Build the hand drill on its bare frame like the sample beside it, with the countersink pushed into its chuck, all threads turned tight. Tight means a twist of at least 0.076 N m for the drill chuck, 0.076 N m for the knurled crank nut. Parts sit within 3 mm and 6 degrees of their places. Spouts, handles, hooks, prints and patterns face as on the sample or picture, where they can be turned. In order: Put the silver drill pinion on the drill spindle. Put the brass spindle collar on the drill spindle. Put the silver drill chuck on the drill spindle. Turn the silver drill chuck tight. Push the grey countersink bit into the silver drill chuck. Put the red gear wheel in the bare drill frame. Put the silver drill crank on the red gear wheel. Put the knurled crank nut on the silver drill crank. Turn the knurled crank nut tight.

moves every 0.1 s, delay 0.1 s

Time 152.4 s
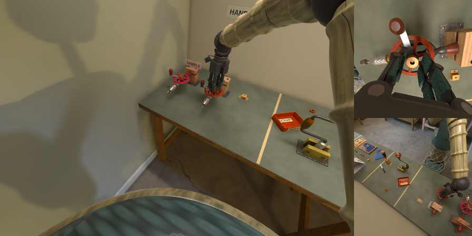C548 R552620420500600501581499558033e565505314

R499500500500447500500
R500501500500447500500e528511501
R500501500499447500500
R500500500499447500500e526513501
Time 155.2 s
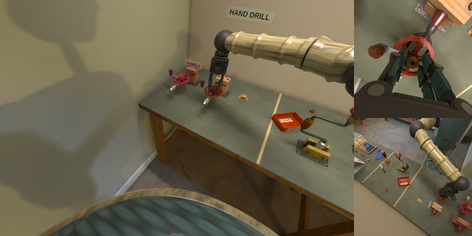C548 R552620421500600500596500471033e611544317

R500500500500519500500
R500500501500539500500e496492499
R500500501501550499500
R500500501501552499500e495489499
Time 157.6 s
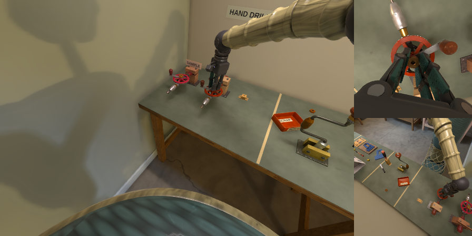C548 R552620421499600500477500597022e584513316

R501499501500552499500e474488499
R501499501500551499500
R501499501501534499500
R501498501500514499500
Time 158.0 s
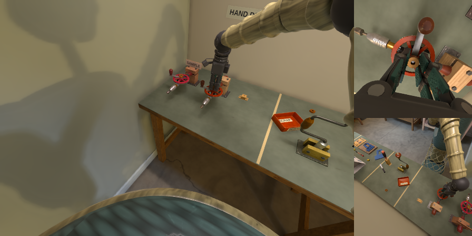C548 R552620420499600500551500586022e573508315

hold
hold
R501498501501499500511
R501498501501495500500
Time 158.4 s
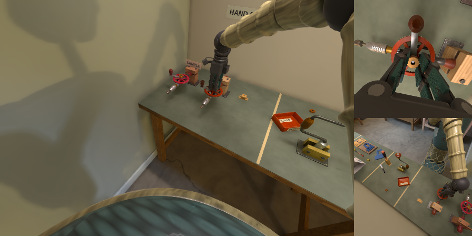C548 R552620420500600500561500579022e571507315

R501499501500478500500e514505500
R500500500500459500500
R501501499500451500500e525511500
R500500499500450500500
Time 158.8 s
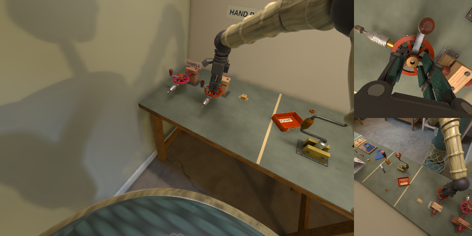C548 R552620421500600500531500595033e576509315

R499500500500450500500e523513501
R499499501500450500500
R500500500500450500500e522514501
R500500499500449500500
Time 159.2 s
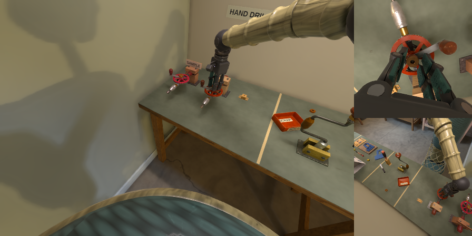C548 R552620421500600500457500590033e586514315

R500500500500449500500e519515501
R499500500500450500500
R499501500500450500500e516515501
R500500500500449500500
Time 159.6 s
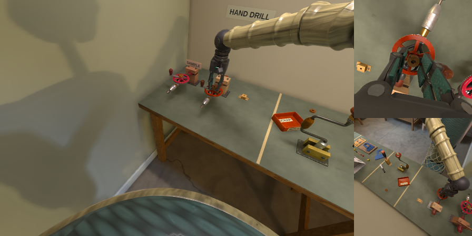C548 R552620421500600500406500534033e594520316

R500500500500450500500e515515501
R499500500500450500500
R500500500500449500500e512515501
R500500500500449499500
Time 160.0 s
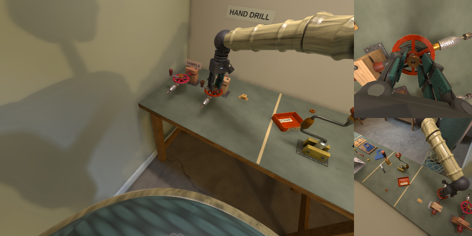C548 R552620421500600500409500459033e601527316

R500500499500450499500e511515501
R499500500500450500500
R500500500500450500500
R500500500500449500500e508513501
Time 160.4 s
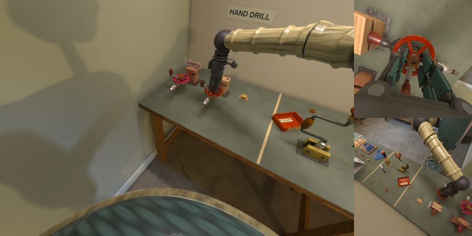C548 R552620421500600500463501407033e605533316

R499500500500450500500
R500501500500450500500e508514501
R500499500500449500500
R500500499500449500500e506511501
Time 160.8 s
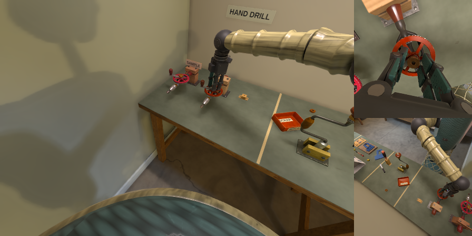C548 R552619421500600501539501408033e609538317

R499500500500450500500e506513501
R499500500500453500500
R500501500500468499500
R500499500500485499500
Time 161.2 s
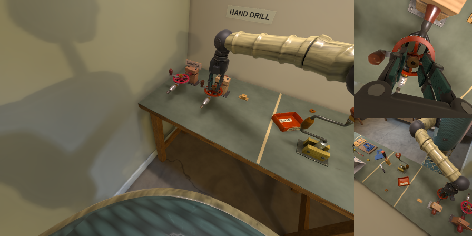C548 R552620421500600501591500460033e611543317

R500499500500495500500
hold
hold
hold
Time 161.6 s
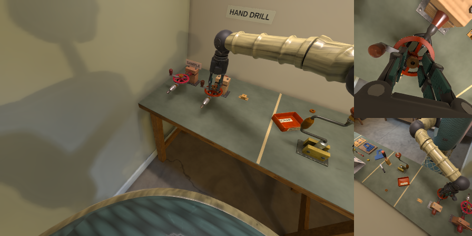C548 R552620421500600501596500473033e611544317

R499500499500501500484
R500500499500505500500e501502500
R500500500500523500500e499499500
R500500500500542500500
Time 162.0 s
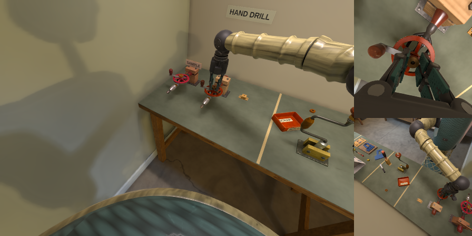C548 R552620420500600501594500465022e611544317

R500500500500550500500e495490500
R500500500500551500500
R500499500500551500500e494488499
R500499500500551500500
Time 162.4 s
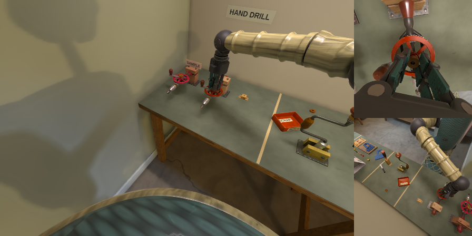C548 R552620420500600500545500410022e609540317

R500499501500551500500e493488499
R500499501500551500500
R500499501500552500500e492487499
R500499501500552499500
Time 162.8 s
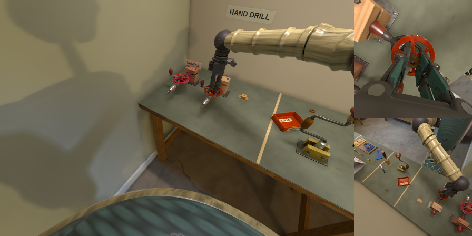C548 R552620420500600500469500405022e606534317

R500499501500551499500e490487499
R500499501501551500500
R500499501501551500500
R500499501500551499500e487485499
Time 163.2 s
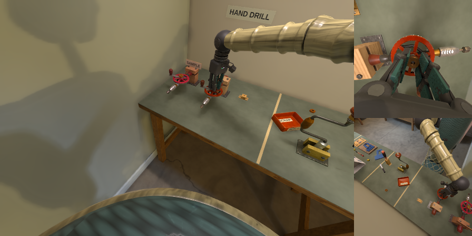C548 R552620420499600500410500455022e602529316

R500499501500551499500
R501499501500551500500e486485498
R501499501501551500500
R501499501501552499500e483485499
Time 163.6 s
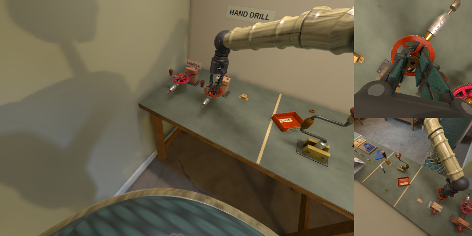C548 R552620420499600500405499531022e596522316

R501499501500552499500
R501499501500551500500
R501499501500551499500e480486499
R501499501500551499500
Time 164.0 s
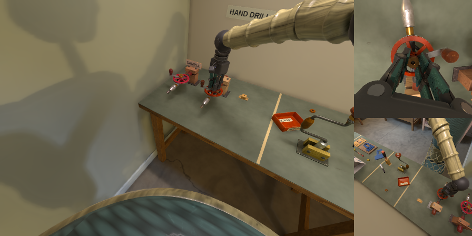C548 R552620420499600500455500589022e588516315

R501499501501551499500
R501499501500551499500e474487499
R501498501500551499500
R501498501500548499500e476490499
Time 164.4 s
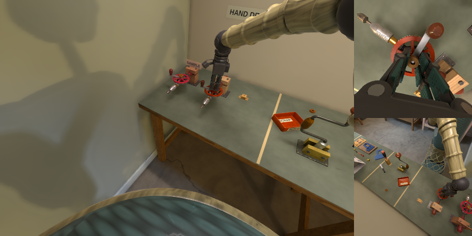C548 R552620420499600500531500595022e579510315

R501498500500530499500
hold
hold
hold
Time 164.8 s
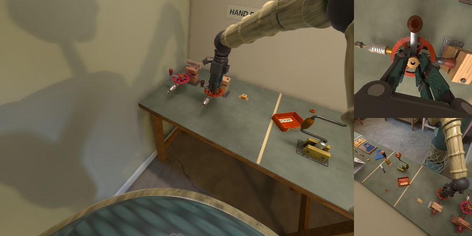C548 R552620420499600500563500578022e572508315

R501498500501499499511
R501498500501494499500
R501499500500476500500
R500501500499458500500e521510501
R500501500500451500500
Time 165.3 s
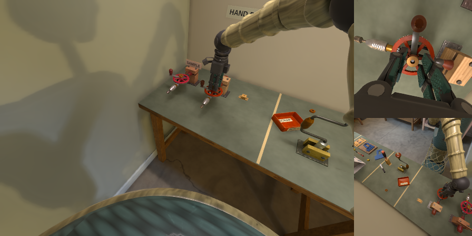C548 R552620421500600501550499587033e574508315

R500499500500450500500e524512501
R499499500500449500500
R500500500500449500500e522513501
R499501500500450500500
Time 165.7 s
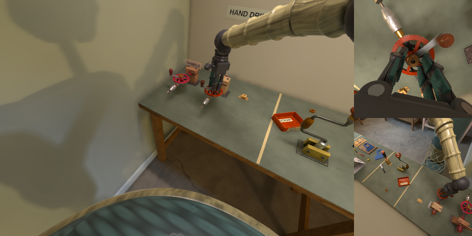C548 R552619421500600501476499597033e585513315

R500500500500450500500e520515501
R499500500500449500500
R500500500500449500500e518515501
R499500499500449499500
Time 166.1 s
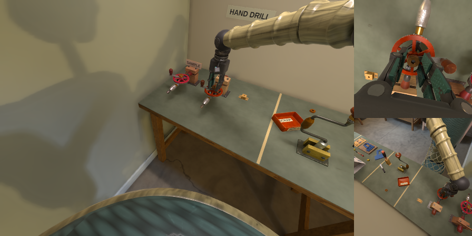C548 R552619421500600501415499553033e593519315

R500500500500450499500e515515501
R499500500500450500500
R500500500499450500500e514517501
R500500500499450500500
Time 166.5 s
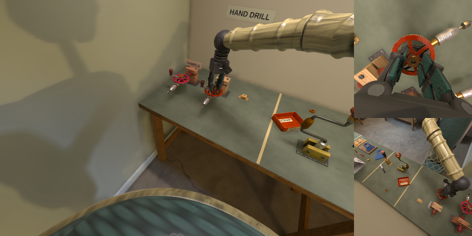C548 R552620421500600501402500478033e600526316

R499500500500449500500
R499500500500449500500e511514500
R500500500500450500500
R501501500500450500500
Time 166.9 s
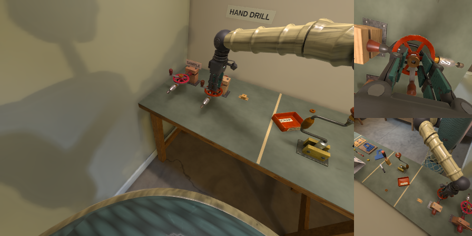C548 R552619421500600500446501416033e605532316

R499500500500449500500e508513501
R499499499500449500500
R501500500500449500500e508513500
R500500500500450500500
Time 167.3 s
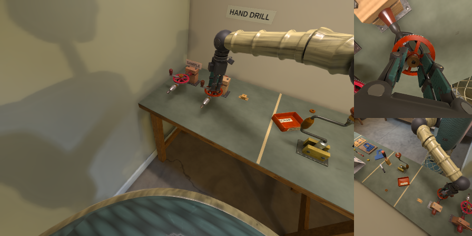C548 R552620421500600501520500402033e608538317

R499501499500450500500e506512501
R499500500500449500500
R500500500500452500500e504511502
R500500500500468500500
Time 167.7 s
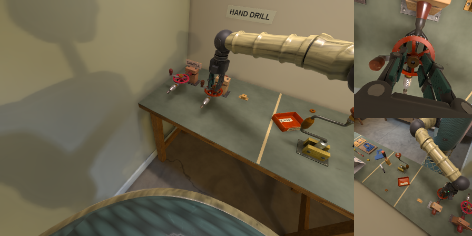C548 R552620421500600501583501444033e611542317

R500500500500485500484
hold
R499499500500504500500
R500500500500524500500e498496500
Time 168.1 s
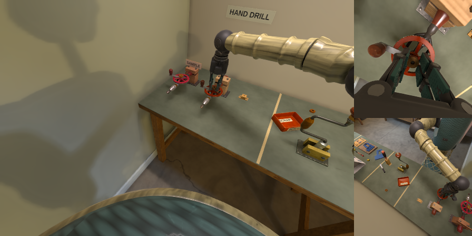C548 R552620421500600501596500473023e612545317

R500499500500542500500e497493500
R500499500500550499500
R500499500500552500500e494487499
R500499500500551500500e495490499
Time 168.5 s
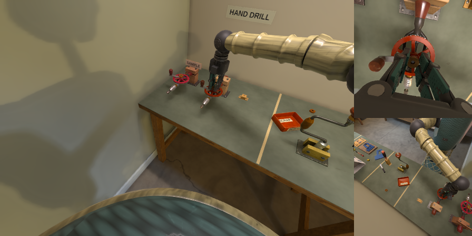C548 R552620420500600500569500427022e610541317

R500499501500551499500
R500499501500551499500e492488500
R500499501500551500500
R500499501501551500500e492487499
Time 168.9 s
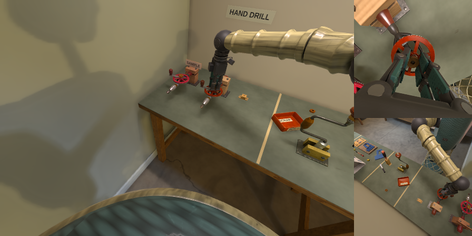C548 R552620420500600500497500400022e607537317

R500499501501552499500
R500499501500552500500e490486499
R500499501500551500500
R500499501501551499500e489486499
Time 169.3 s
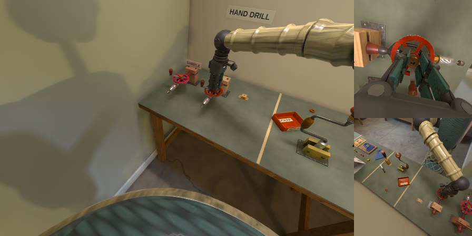C548 R552620420500600500427500432022e604530316

R500499501501551499500
R500499501500551500500
R501499501500551500500e486485499
R501499501501551500500
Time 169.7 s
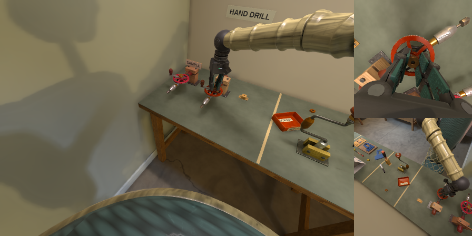C548 R552620420500600500400500503022e598524316

R501499501501551499500e484485499
R501499501500551499500
R501499501500551500500
R501499501500552500500e480485499
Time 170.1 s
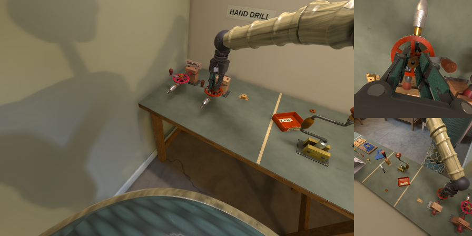C548 R552620420500600500431500572022e591518316

R501499501500552499500
R501499501500551499500e477486499
R501498501500551499500
R501498500500551499500e475488499
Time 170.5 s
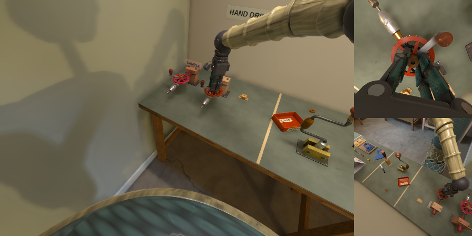C548 R552620420499600500502500600022e582512315

R501498500500548499500
R501498500500530499500
R501498500500510499500
hold
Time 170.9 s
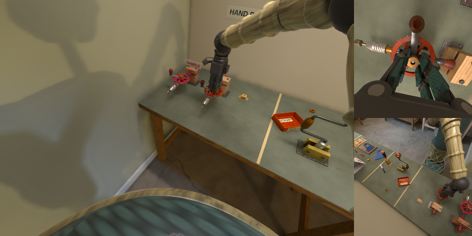C548 R552620420500600500562500578022e573508315

hold
R501498500500499500510
R501498500500494500500
R501499500500477499500e513504499
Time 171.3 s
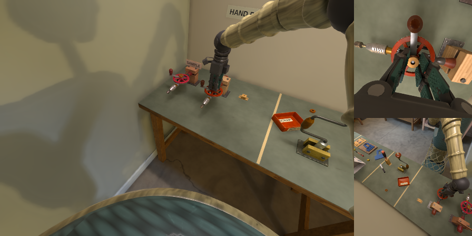C548 R552620420500600500563500578026e573508315

R500501500500459499500
R500501500500450500500
R499500500500449500500e525512500
R499500499500450500500
